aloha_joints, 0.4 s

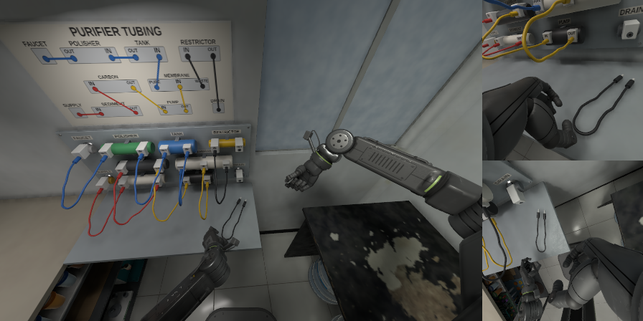R joints 72 57 -76 99 113 -76 97, 459 -144 329, -41 86 -31, 27 -22 -94, 14, tips 14 21 91, 14 58 91, 6 36 62, -9 34 55, -18 33 49. L joints -7 18 -45 110 -37 -71 111, 397 80 73, 39 -32 -86, -68 -73 -4, 15, tips 14 -20 91, 14 -59 91, 6 -37 62, -8 -34 56, -18 -33 50. Torso joints 851. Base. Head 0 44. Camera 135 -1 746, 72 0 -69, 0 -100 0
[-0.131, 0.315, -0.779, 1.926, -0.641, -1.233, 1.936, 0.19, 0.014, -0.020, 0.091, 0.014, -0.059, 0.091, 0.006, -0.037, 0.062, -0.008, -0.034, 0.056, -0.018, -0.033, 0.050, 1.261, 0.987, -1.334, 1.735, 1.969, -1.326, 1.689, 0.17, 0.014, 0.021, 0.091, 0.014, 0.058, 0.091, 0.006, 0.036, 0.062, -0.009, 0.034, 0.055, -0.018, 0.033, 0.049, 0.851, 0.000, 0.000, 0.000, -0.001, 0.759]

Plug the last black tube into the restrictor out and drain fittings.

[0.110, 0.134, -0.779, 1.511, -0.658, -1.036, 2.032, 0.19, 0.014, -0.020, 0.090, 0.014, -0.059, 0.091, 0.006, -0.037, 0.062, -0.008, -0.034, 0.055, -0.017, -0.033, 0.050, 1.261, 0.988, -1.334, 1.736, 1.970, -1.326, 1.689, 0.17, 0.014, 0.021, 0.091, 0.014, 0.059, 0.092, 0.006, 0.036, 0.062, -0.009, 0.034, 0.055, -0.018, 0.033, 0.049, 0.851, 0.000, 0.000, 0.000, -0.003, 0.760]
